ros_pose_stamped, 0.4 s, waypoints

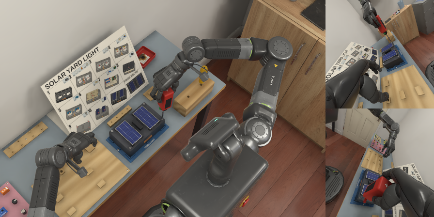R 365 -186 1061, 0 4 -100, 26 97 4, 35, tips 16 19 124, 24 69 125, 4 69 125, -10 44 56, -22 42 50. L 432 149 986, 3 -14 -99, -20 97 -14, 64, tips 15 -8 124, 24 -86 125, 6 -86 125, -10 -40 66, -22 -39 60. Base. Camera -116 462 2347, 30 -41 -86, -73 -68 6
right_pose: {position: {x: 0.3651, y: -0.1865, z: 1.0613}, orientation: {x: -0.129, y: -0.991, z: -0.020, w: 0.004}}
right_gripper: {position: 0.0352}
right_thumb: {thumb_x: 0.0157, thumb_y: 0.0190, thumb_z: 0.1243}
right_index: {index_x: 0.0236, index_y: 0.0692, index_z: 0.1253}
right_middle: {middle_x: 0.0043, middle_y: 0.0691, middle_z: 0.1245}
right_ring: {ring_x: -0.0099, ring_y: 0.0436, ring_z: 0.0560}
right_little: {little_x: -0.0218, little_y: 0.0416, little_z: 0.0505}
left_pose: {position: {x: 0.4320, y: 0.1494, z: 0.9861}, orientation: {x: -0.102, y: 0.992, z: -0.070, w: 0.009}}
left_gripper: {position: 0.0637}
left_thumb: {thumb_x: 0.0146, thumb_y: -0.0076, thumb_z: 0.1245}
left_index: {index_x: 0.0237, index_y: -0.0861, index_z: 0.1253}
left_middle: {middle_x: 0.0063, middle_y: -0.0864, middle_z: 0.1249}
left_ring: {ring_x: -0.0101, ring_y: -0.0401, ring_z: 0.0661}
left_little: {little_x: -0.0217, little_y: -0.0387, little_z: 0.0597}
base: {forward: 0.0000, left: 0.0000, turn_left: 0.000}

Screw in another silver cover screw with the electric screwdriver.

right_pose: {position: {x: 0.3662, y: -0.1862, z: 1.0640}, orientation: {x: 0.026, y: -0.999, z: -0.018, w: 0.004}}
right_gripper: {position: 0.0200}
right_thumb: {thumb_x: 0.0244, thumb_y: 0.0683, thumb_z: 0.1018}
right_index: {index_x: 0.0207, index_y: 0.0443, index_z: 0.1164}
right_middle: {middle_x: 0.0052, middle_y: 0.0479, middle_z: 0.1155}
right_ring: {ring_x: -0.0100, ring_y: 0.0435, ring_z: 0.0559}
right_little: {little_x: -0.0211, little_y: 0.0408, little_z: 0.0512}
left_pose: {position: {x: 0.4326, y: 0.1493, z: 0.9858}, orientation: {x: -0.102, y: 0.992, z: -0.069, w: 0.008}}
left_thumb: {thumb_x: 0.0147, thumb_y: -0.0076, thumb_z: 0.1245}
left_index: {index_x: 0.0236, index_y: -0.0864, index_z: 0.1253}
left_middle: {middle_x: 0.0063, middle_y: -0.0866, middle_z: 0.1249}
left_little: {little_x: -0.0214, little_y: -0.0387, little_z: 0.0598}
base: {forward: 0.0001, left: 0.0000, turn_left: 0.000}
